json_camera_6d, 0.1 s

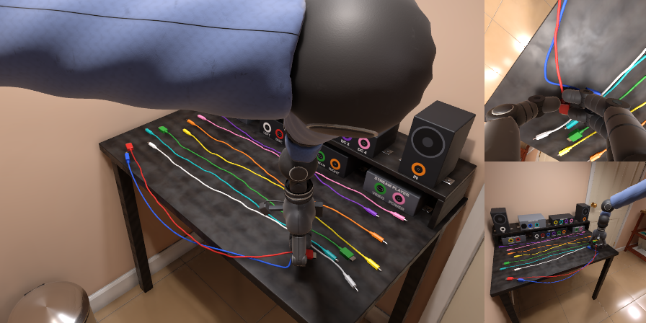R 137 211 958, 10 79 60, 14 -61 78, 7, tips 0 -19 160, 15 4 161, -15 15 160. Base. Camera 775, 1 -80 -60
{"arm": {"position": [0.137, 0.211, 0.958], "rotation": [-0.985, -0.003, 0.172, 0.138, -0.609, 0.781], "gripper": 0.007, "thumb": [0.000, -0.019, 0.160], "index": [0.015, 0.004, 0.161], "middle": [-0.015, 0.015, 0.160]}, "base": [0.000, 0.000, 0.000]}

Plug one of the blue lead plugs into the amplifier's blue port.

{"arm": {"position": [0.137, 0.209, 0.957], "rotation": [-0.985, -0.003, 0.171, 0.138, -0.608, 0.782], "gripper": 0.000, "thumb": [0.000, 0.000, 0.148], "index": [0.015, -0.010, 0.151], "middle": [-0.015, 0.000, 0.153]}, "base": [0.000, 0.000, 0.000]}
